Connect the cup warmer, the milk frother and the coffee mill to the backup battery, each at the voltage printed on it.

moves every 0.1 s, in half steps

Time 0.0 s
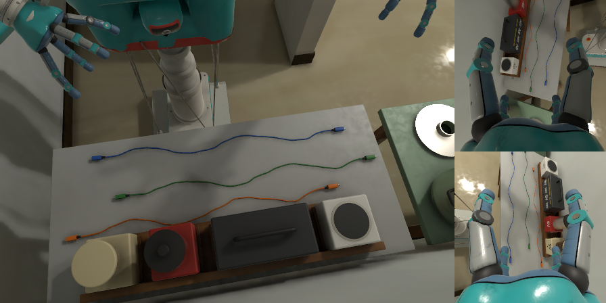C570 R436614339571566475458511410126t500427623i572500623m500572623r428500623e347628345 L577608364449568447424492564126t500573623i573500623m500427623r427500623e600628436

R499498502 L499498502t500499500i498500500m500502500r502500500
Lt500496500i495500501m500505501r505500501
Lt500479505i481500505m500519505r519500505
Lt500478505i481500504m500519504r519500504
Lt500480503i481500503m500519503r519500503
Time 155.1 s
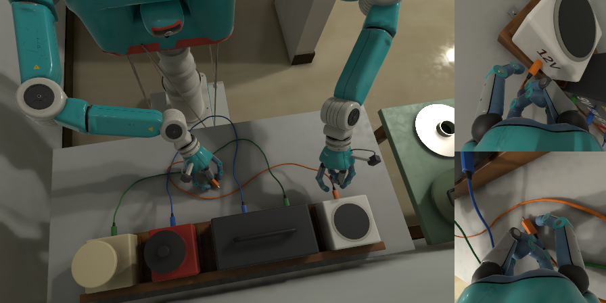C570 R488706304544575451450566556000t500517597i521500624m500484570r480500624e396644334 L569692295510576435511434425000t500484596i521500623m500516571r479500623e588622392

R491496510
R487496515i500500499r499500499
R487496515r501500498
R490498512r502500497
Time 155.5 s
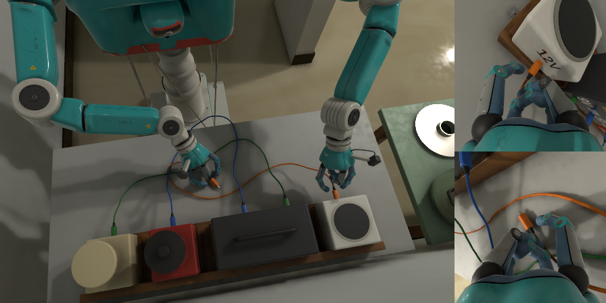C570 R486706306544575451449566556000t500517597i521500623m500484571r478500623e393644334 L569692295510576435511434425000t500483597i521500623m500516571r479500623e588622392

Rr501500499
R499498504502500501500
Rr500500501
R499496502
Rr500500501
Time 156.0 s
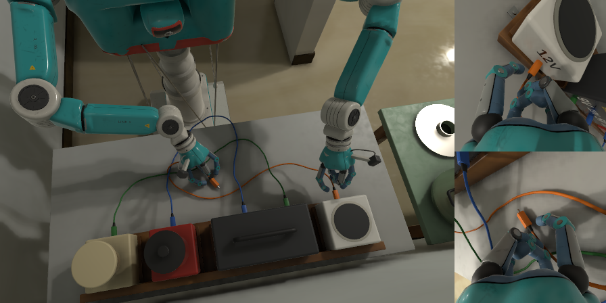C570 R485706307544576452449565557000t500517597i521500623m500484570r479500623e393644334 L569692295510576435511434425000t500484596i521500623m500516571r479500623e588622392

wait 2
Ri492500501r508500500
Ri488500497r513500496
Ri487500496r514500495
Ri485500494r514500494
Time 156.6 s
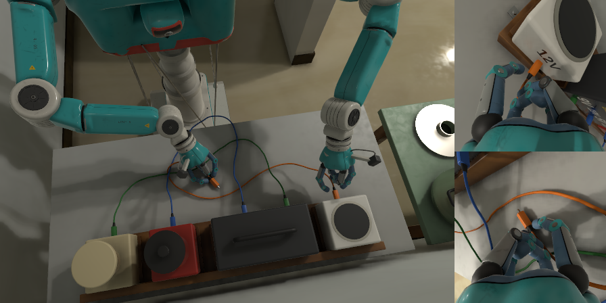C570 R485706307544576452449565557000t500517597i512500621m500484571r489500621e393644334 L569692295510576435511434425000t500483597i521500623m500516570r479500623e588622392

Ri487500494r513500494
Ri487500494r512500494
Ri486500491r513500493
hold
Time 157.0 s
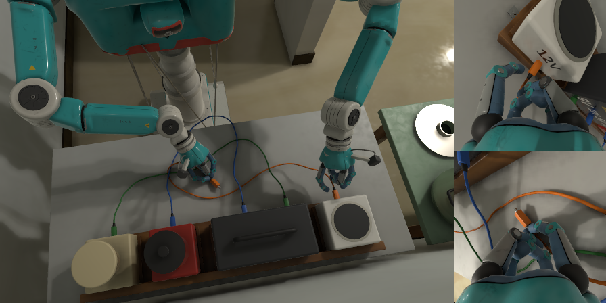C570 R485706307544576452449565556000t500517597i505500619m500484571r495500619e393644334 L569692295510576435511434425000t500484596i521500623m500516571r479500623e588622392

Ri488500492
hold
Rr512500492
hold
R500498500
R503498497498502499500
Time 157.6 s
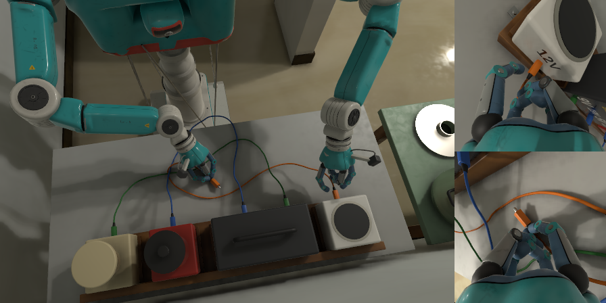C570 R485706307544576452449565556000t500517597i505500619m500484571r495500619e393644334 L569692295510576435511434425000t500483597i521500623m500516570r479500623e588622392

R507498491498506499500
R512498487500508500500
R514498481500510500500
R514498479500510500500
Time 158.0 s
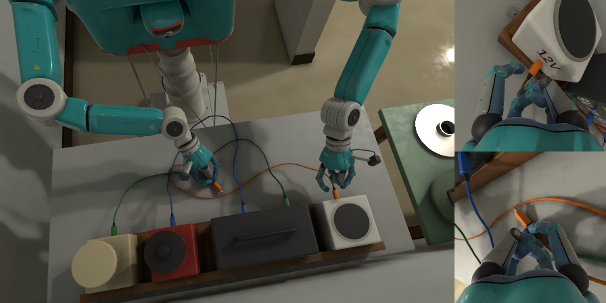C570 R488706304541576449453565559000t500517597i505500619m500484570r495500619e396644334 L569692295510576435511434425000t500484596i521500623m500516570r479500623e588622392

R514498479500512500500
R513498477498512499500
R512498478498512499500
R509498482500510500500
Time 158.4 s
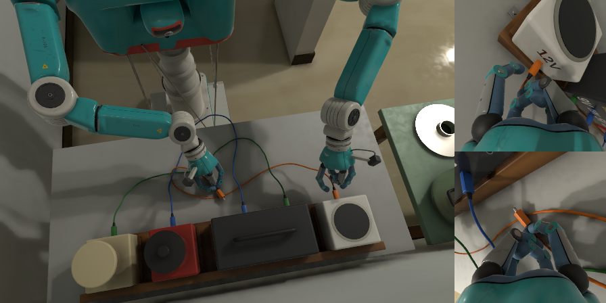C570 R490706299537575445458566562000t500517597i505500619m500484571r495500619e402645336 L569692295510576435511434425000t500483597i521500623m500516571r479500623e588622392

R507498483500508500500
R505498489500506500500
R504498493500506500500
hold
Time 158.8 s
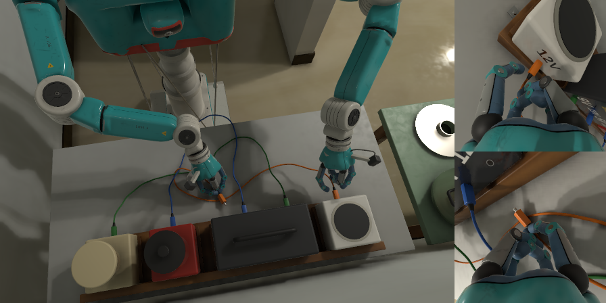C570 R492706296534575444461566565000t500517597i505500619m500484571r495500619e405645337 L569692295510576435511434425000t500483597i521500623m500517570r479500623e588622392

hold
hold
hold
hold
R500494500
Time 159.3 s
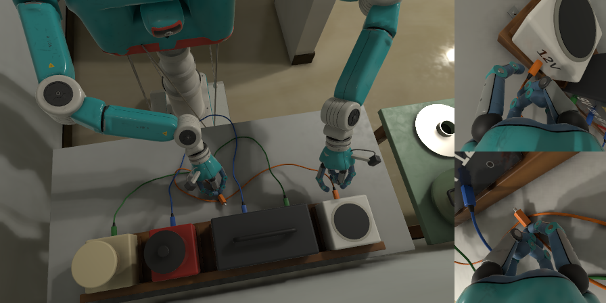C570 R492706296533575443462566565000t500517597i505500619m500484571r495500619e405645337 L569692295510576435511434425000t500483597i521500623m500516571r479500623e588622392

R500488500
R499486502
R501486502
hold
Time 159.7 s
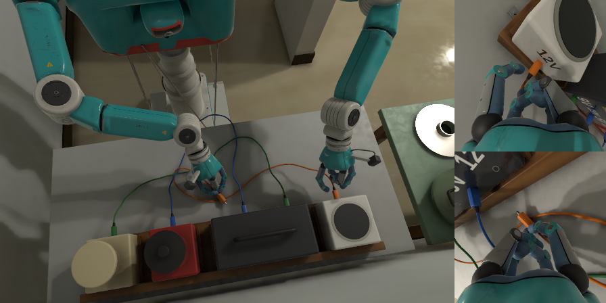C570 R492704295533575443462566565000t500517597i504500619m500484571r496500619e405644336 L569692295510576435511434425000t500483597i521500623m500517570r479500623e588622392

R499494502
hold
Rm500499507
hold
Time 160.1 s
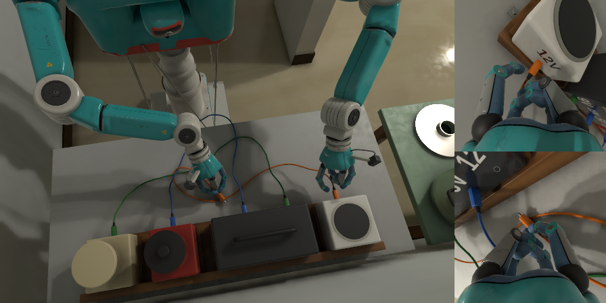C570 R492703296533575443462566565000t500517597i504500619m500484571r496500619e405644336 L569692295510576435511434425000t500484596i521500623m500516571r479500623e588622392

hold
hold
Ri511500503r489500503
hold
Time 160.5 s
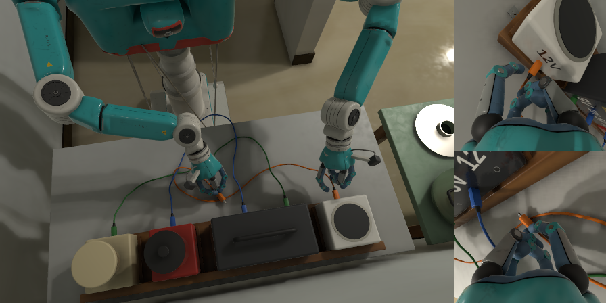C570 R492703296533575443462566565000t500517597i507500620m500484571r493500620e405644336 L569692295510576435511434425000t500483597i521500623m500516570r479500623e588622392

Ri511500503r489500503
Ri512500503r488500503
hold
hold
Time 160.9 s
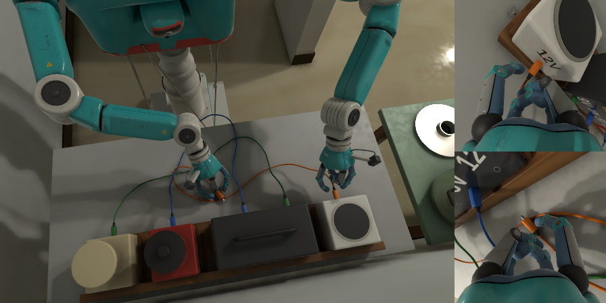C570 R492703296533575443462566565000t500517597i520500623m500484570r480500623e405644336 L569692295510576435511434425000t500484596i521500623m500517570r479500623e588622392

hold
Rr499500500
hold
hold
R500502500500490500500
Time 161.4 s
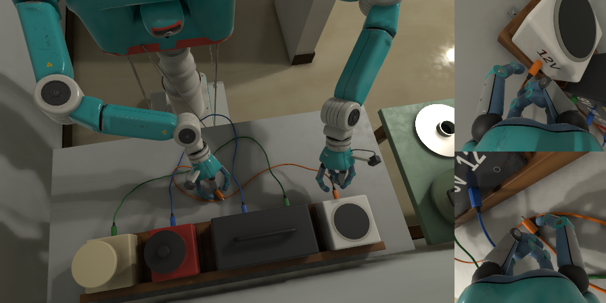C570 R492703296533575443462566565000t500517596i522500623m500484570r479500623e405644336 L569692295510576435511434425000t500483597i521500623m500516570r479500623e588622392

R499506498498482499500
R497508495498486499500
R501508496500490500500
R502506499
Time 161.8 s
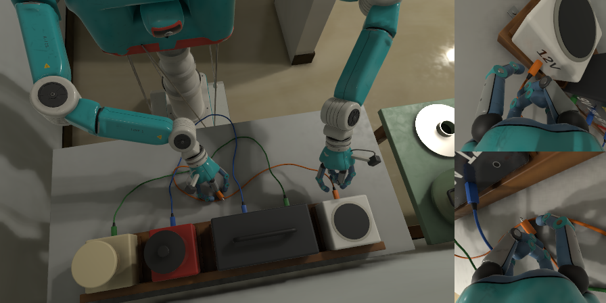C570 R492705295539575446456566560000t500517597i522500623m500484570r478500623e403645336 L569692295510576435511434425000t500483597i521500623m500517570r479500623e588622392

hold
hold
R499498502
hold
Ri499500500r499500500
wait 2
Rr508500501
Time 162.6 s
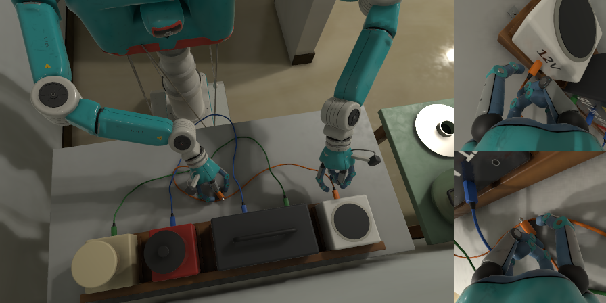C570 R492706295540575447455566560000t500517597i521500623m500484570r478500623e403645336 L569692295510576435511434425000t500483597i521500623m500517570r479500623e588622392

R499498502i492500501r509500500
Ri491500500r508500501
Rr508500500
Rr509500499
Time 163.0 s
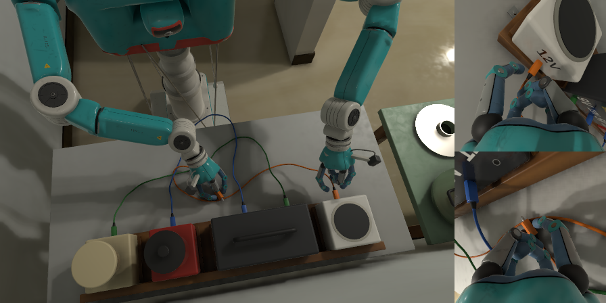C570 R492706295540575447455566560000t500517597i514500624m500484570r486500625e403645336 L569692295510576435511434425000t500484596i521500623m500516570r479500623e588622392

Rr510500497
Ri497500499r508500497
Ri495500499r506500498
Rr504500499
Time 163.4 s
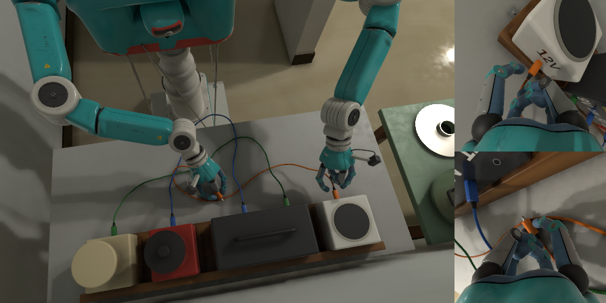C570 R492706295540575447455566560000t500517596i515500624m500484570r489500624e403645336 L569692295510576435511434425000t500483596i521500623m500516570r479500623e588622392

Ri494500498
hold
hold
R500494500
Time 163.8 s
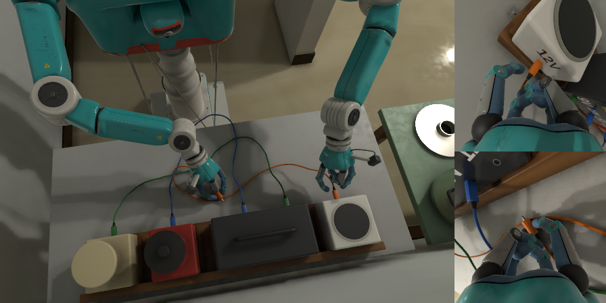C570 R492706295540575447455566560000t500517597i514500625m500484570r489500625e403645336 L569692295510576435511434425000t500483597i521500623m500517570r479500623e588622392

R500490500r503501499
R502484501i494499498r504501498
R501484502i495499498r505501498
R499488502i495499498r506501498
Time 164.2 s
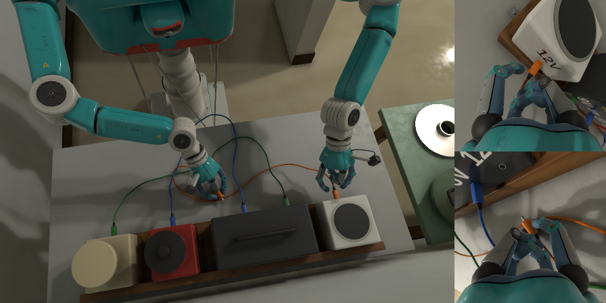C570 R492704295539575447455566560000t500517597i513500624m500484570r488500625e403644336 L569692295510576435511434425000t500484596i521500623m500516570r479500623e588622392

Ri495499498r507501498
Ri495499498r507501498
Ri495499498r507501498
hold
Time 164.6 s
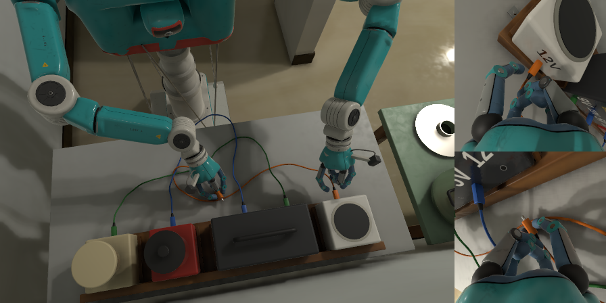C570 R492703295540575447455566560000t500517597i514500625m500484570r489500626e402643335 L569692295510576435511434425000t500483597i521500623m500517570r479500623e588622392

hold
hold
Ri484500492r507500495
hold
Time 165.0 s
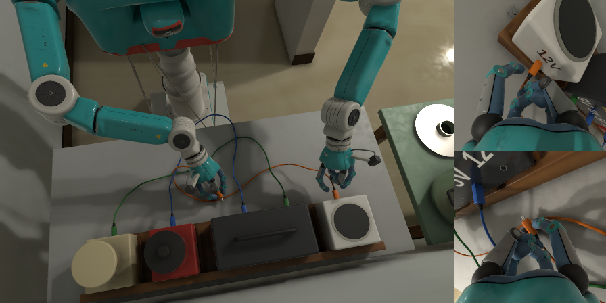C570 R492703295540575447455566560000t500517597i513500624m500484570r489500626e402643335 L569692295510576435511434425000t500484596i521500623m500516570r479500623e588622392

Rr508500495
Ri490500495r512500495
Ri492500496r514500494
hold
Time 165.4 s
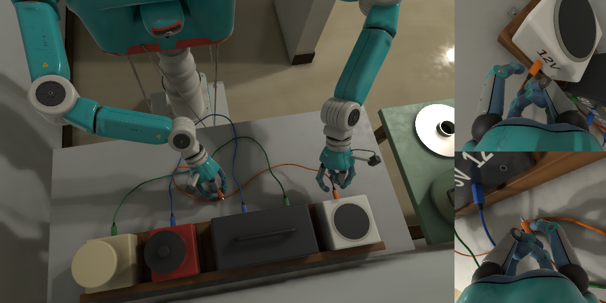C570 R492703295540575447455566560000t500517596i509500623m500484570r486500626e402643335 L569692295510576435511434425000t500483596i521500623m500516570r479500623e588622392

hold
hold
hold
R499486504502504501500
R497476503506510502500
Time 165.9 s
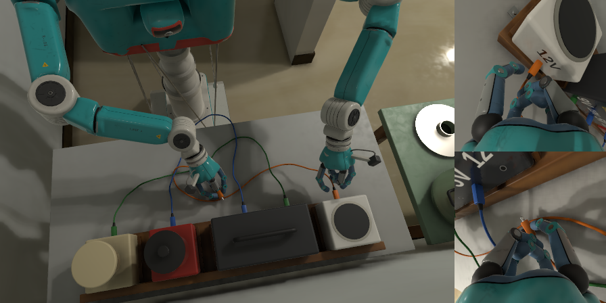C570 R492703295539576447455565561000t500517597i510500623m500484570r486500626e403643335 L569692295510576435511435425000t500483597i521500623m500517570r479500623e588622392

R495466503509516505500
R495462505511520505500
R495460505513524504500
R492466506515526504500
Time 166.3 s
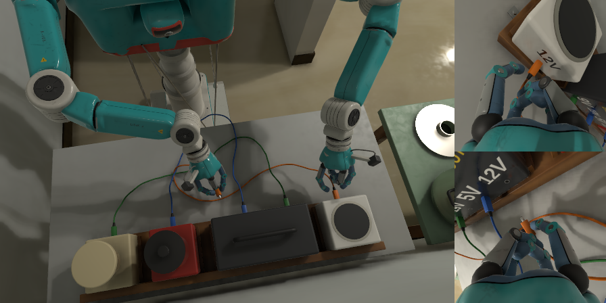C570 R490696295529581449463559572000t500517596i510500623m500484570r486500626e405638335 L569692295510576435511434425000t500483596i521500623m500516570r479500623e588622392

R492472506515524506500
R493480504513522506500
R495484503510516503500
R497488503506510502500
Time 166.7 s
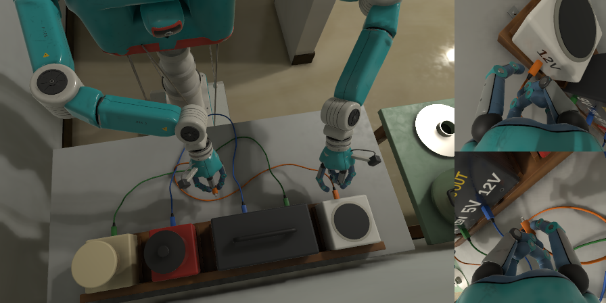C570 R489691296518586453474550582000t500517597i510500623m500484570r486500626e409635336 L569692295510576435511434425000t500483597i521500623m500517570r479500623e588622392

R499492504504506501500
hold
hold
hold
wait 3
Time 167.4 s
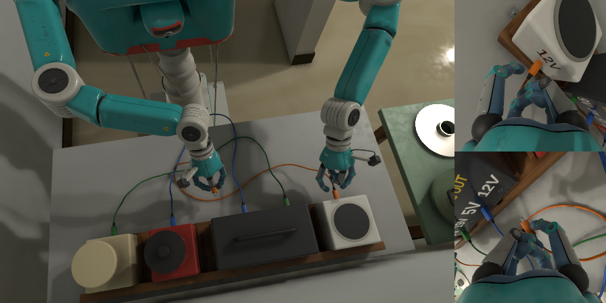C570 R489691296516587454476549584000t500517596i510500623m500484570r486500626e410635337 L569692295510576435511434425000t500483596i521500623m500516570r479500623e588622392

R503498490498500499500
R507500481498502499500
R511502474496502501500
R515502469496502499500
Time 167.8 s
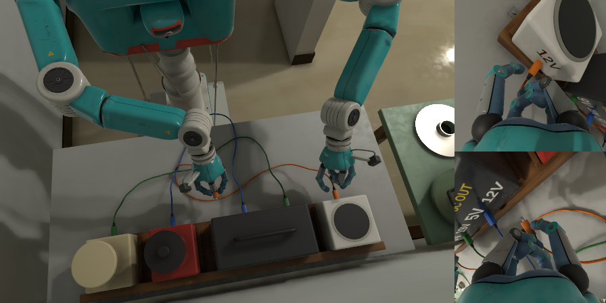C570 R490691292516587453476550583000t500517597i510500623m500484570r486500626e413635338 L569692295510576435511434425000t500483597i521500623m500517570r479500623e588622392

R514504464496504499500
R514504464496504499500
R511500474
R506498485
